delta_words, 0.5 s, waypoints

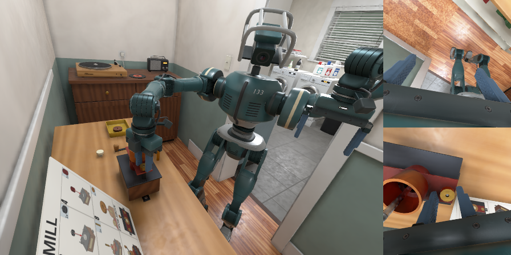R -107 395 442, 0 100 0, 82 0 -57, 34. L 392 213 405, 0 100 0, -82 0 57, 110. Base. Camera 529, 6 47 88, 99 -13 0

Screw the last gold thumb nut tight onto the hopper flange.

R right 1 cw 43 tipleft 1 close 20 L down 1 B500500500
